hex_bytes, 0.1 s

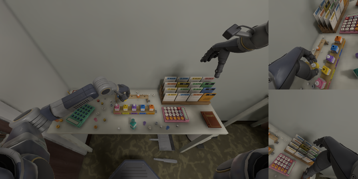R 342 260 371, 0 100 0, 0 0 100, 96, tips 15 -12 123, 21 106 124, 4 106 125, -13 107 122, -28 104 102. L -65 520 388, 0 100 0, -58 0 -82, 19, tips 15 -30 124, 24 -63 125, 6 -64 125, -10 -42 56, -22 -42 51. Base. Head 0 48. Camera 694, 0 74 67, 100 0 0

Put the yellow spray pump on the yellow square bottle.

800800800800800800000800800800800800800800800800800800800800800800804805823817823800F57800800800800800800800800800800800800800800800800800800800800
